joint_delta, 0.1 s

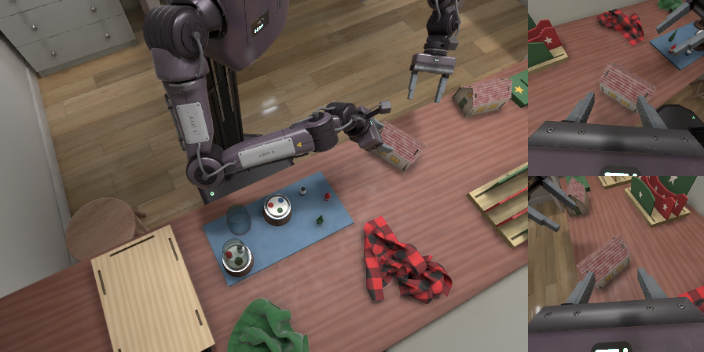R joints 21 25 -44 108 -36 -47 -130, 505 50 173, 53 52 -67, 70 -71 0, 70. L joints 49 67 -63 89 -46 22 -137, 543 254 173, 30 -68 -67, -91 -41 0, 70. Torso joints 820. Base. Camera 527 -564 970, -26 36 -89, 82 57 -1

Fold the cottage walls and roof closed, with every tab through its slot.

done
